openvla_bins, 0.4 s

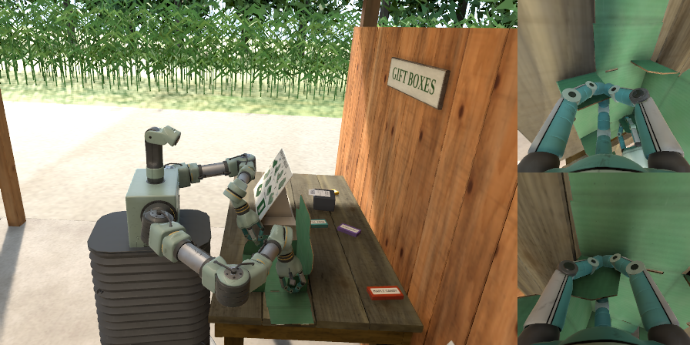R 130 421 1379, 24 86 45, -88 0 47, 0, tips 0 -7 146, 5 0 145, -10 1 146. L -3 289 1574, 39 88 28, 78 -47 41, 0, tips 0 7 145, 6 -2 146, -8 -5 146. Base. Camera 904, 5 -93 -36

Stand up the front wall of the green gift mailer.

128 128 128 128 128 128 45 128 128 128 128 128 128 128 128 128 143 131 131 125 111 169 45 128 128 128 128 128 128 128 128 128 128 128 128
